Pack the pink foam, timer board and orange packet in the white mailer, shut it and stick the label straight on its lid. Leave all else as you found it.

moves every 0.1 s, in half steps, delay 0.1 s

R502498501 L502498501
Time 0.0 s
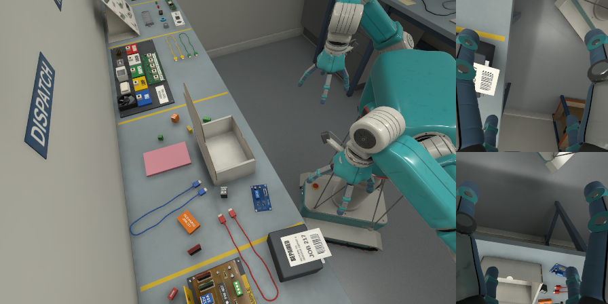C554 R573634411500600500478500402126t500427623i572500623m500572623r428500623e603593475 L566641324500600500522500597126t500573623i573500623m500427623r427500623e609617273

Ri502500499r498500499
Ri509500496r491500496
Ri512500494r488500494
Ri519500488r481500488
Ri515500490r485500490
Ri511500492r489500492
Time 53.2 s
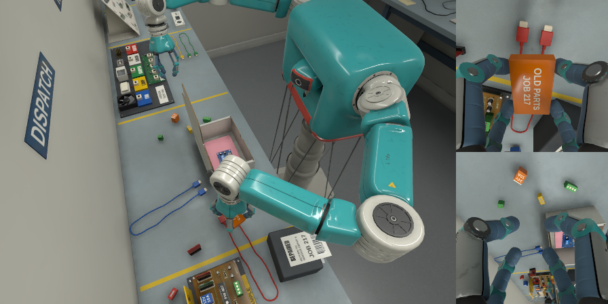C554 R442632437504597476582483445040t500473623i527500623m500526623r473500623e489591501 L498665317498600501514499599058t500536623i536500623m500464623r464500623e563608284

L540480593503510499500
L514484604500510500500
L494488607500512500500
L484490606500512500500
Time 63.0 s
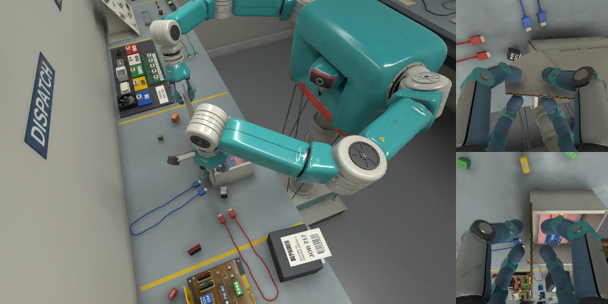C554 R456643413509597478590482460031t500478623i522500623m500522623r478500623e490596486 L482641342492597523410483541031t500522622i522500622m500478622r478500622e556603313

R503496499 Lt500496499i494500499m500505499r506500499
Lt500500501i499500500m500500501r501500500
R502498501500502500500t500505499i496500500m500496500r503500500 Lt500499501i499500501m500500501r501500501
R504498502500506500500t500506499i495500500m500495500r504500500 L504496500500496500500t500498501i498500501m500502501r502500501
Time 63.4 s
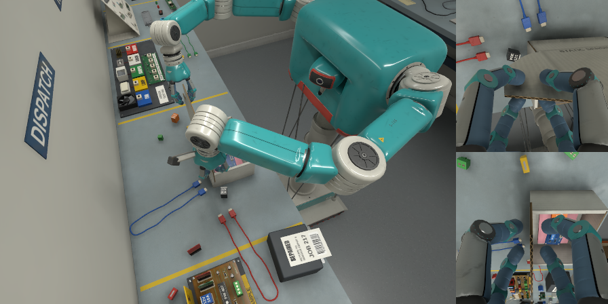C554 R457643413509597478590482460031t500478624i523500623m500522623r478500623e490597486 L482641342492597523410483541028t500521622i519500622m500480622r480500622e556603313

R507496504499510502500t500506500i495500500r504500500 L508496502500490500500t500496500m500503501
R510496503499512502500t500504500i495500500m500495500r504500500 L510496503500488500500t500495500i496500500m500504500r504500500
R510496503500512500500t500504500i495500500m500495500r504500500 L507496504499488502500t500495500i496500500m500505500r504500500
R507498504500512500500t500505500i495500500m500495500r504500500 L507498504499488502500t500496500i496500500m500505500r504500500
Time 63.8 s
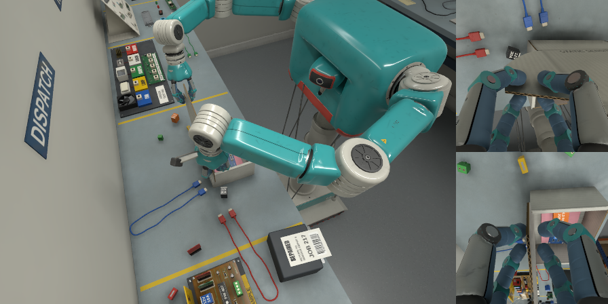C554 R458643413507597477587483453019t500484623i517500623m500517623r482500623e490596488 L483641342491597522408483535021t500517623i517500623m500482623r483500623e557603312

R507498504500514500500t500505500i495500500m500495500r505500500 L509498505500486500500t500495500i496500500m500505500r504500500
R513496502500522500500t500505500i495500500m500495500r505500500 L512496506500478500500t500495500i495500500m500505500r504500500
R517496502500532500500i494500500m500495500r505500500e501488516 L515496510500468500500t500495500i495500500m500505500r504500500
R520496501500536500500t500500499i494500500m500499500r505500500e503482520 L517498511502464501500t500495500i500500499m500505500r504500500
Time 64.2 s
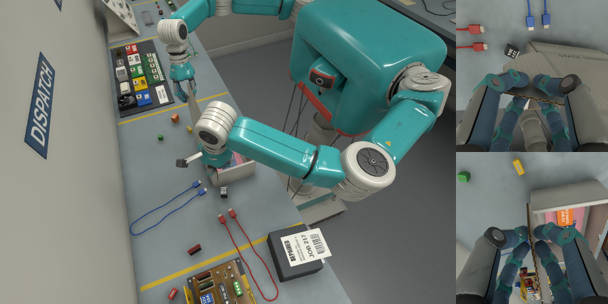C554 R459643414503597476579483441010t500489624i512500624m500513624r487500623e490596491 L485641343487597520404483521009t500511623i514500623m500488623r487500623e559603310

R520496501500538500500t500500499i494500500m500500499r505500500 L517498511501464503500t500495500i501500499m500505500r499500500
R521496499500538500500i494500499r505500500 L513498514499462502500t500501500m500506500r499500500
R520496497500536500500i498500499r505500500 L513498514500462500500m500506500
R520496497500536500500t500506497i493500496m500494497r505500497 L511498517500464500500t500495498i494500498m500505497r505500498
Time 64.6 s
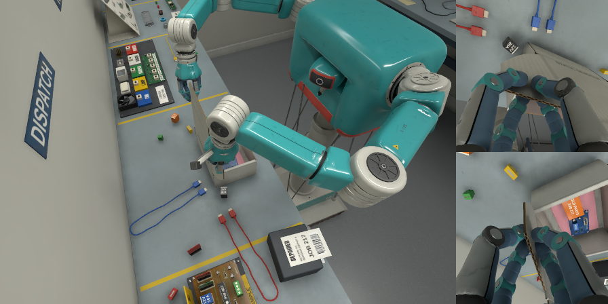C554 R463643414496597476560483421013t500486624i507500624m500512623r492500624e490592494 L487641345482597516402482493003t500509624i516500623m500493624r488500623e562603307

R519496494500538500500t500511494i486500491m500486493r512500492 L511498517502464501500t500489495i485500493m500510493r512500494
R518496491500538500500t500516491i480500486m500480488r518500487 L511496519502464501500t500485492i477500488m500516488r518500490
R518496491500536500500i479500486m500480488r519500487 L510496521502462501500t500485491i478500487m500517487r518500489
R519496489500536500500 L508496520500462500500i482500490
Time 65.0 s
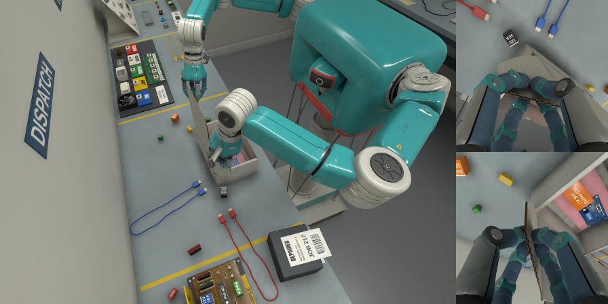C554 R466643413490597478536483408007t500489623i506500623m500510622r493500623e491590494 L490641348478597511407483467000t500507623i512500622m500494623r490500622e563603306

R519496489500538500500i480500487m500482489 L508496520500462500500i484501491m500517488
R517496489500538500500 L505496521502464501500
R518496487499536502500e505482482 L502496521501464503500
R516496486499536502500 L502496521499464502500
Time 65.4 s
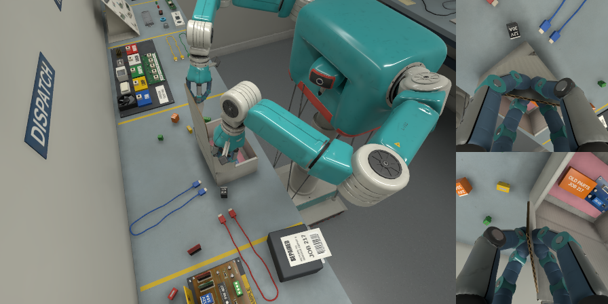C554 R469643411484597482509483402005t500490623i506500623m500509622r493500623e491588492 L491642351476597505420483442000t500507623i511500622m500494622r491500622e563602307

R516496486498536499500 L502496523499464502500
R514496485498536499500 L502496523501464503500
R515496483499536502500 L500496522501464503500i486501491r516501490
R514498482499536502500 L500496522501464503500
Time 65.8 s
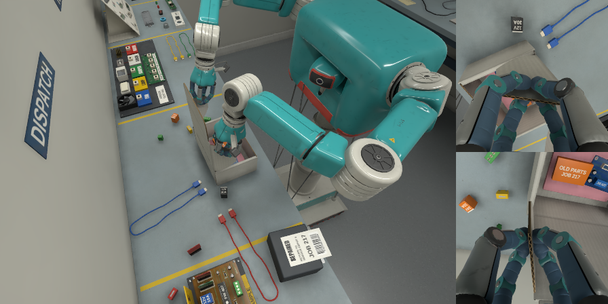C554 R472643409479597486481483403004t500490622i506500623m500508622r492500623e492586488 L491642355475597497439482423000t500507623i510500622m500494622r491500622e560601309

R515498483498536504500t500511494m500484490 L500498522501464503500i486501492r516501490
R515500483497536505500 L502500523499464506500
R519502485495532509500 L503502524497466510500i487501492m499518488r516501490
R525508490492528516500 L512506524495472518500i487501493m499518488r515501491
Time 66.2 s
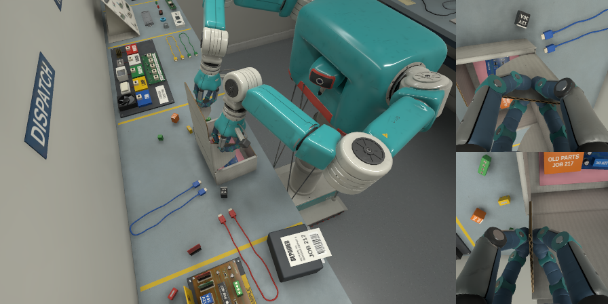C554 R474643406473596492456480412004t500491622i506500623m500508622r492500623e493584482 L491642359473596489464480409000t500507623i510500621m500494622r492500622e557600313

R529512497490520524500e506484492 L519512523493480526500
R532518503489510530500 L526520520491492531500
R533522506487500534500 L529524517490500533500
R531526509489494535500 L529528513488506532500i488501493m499518488r515501491
